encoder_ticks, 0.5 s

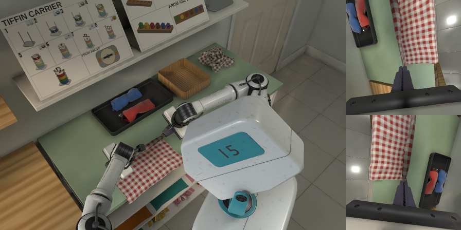R joints 105 68 -106 125 -113 80 -10, 473 -322 889, 42 -15 -89, 84 -31 45, 2. L joints 104 6 -108 82 -97 61 -30, 572 -57 891, 42 -16 -89, -84 31 -45, 2. Torso joints 290. Base. Camera 41 410 1942, 32 -59 -74, -87 -49 0
3242,2819,845,3471,765,2954,1934,2,3235,2119,823,2982,945,2745,1708,2,290,0,0,2048

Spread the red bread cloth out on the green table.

3200,2832,826,3528,726,2949,1993,0,3219,2144,800,3063,913,2738,1772,0,290,0,0,2048
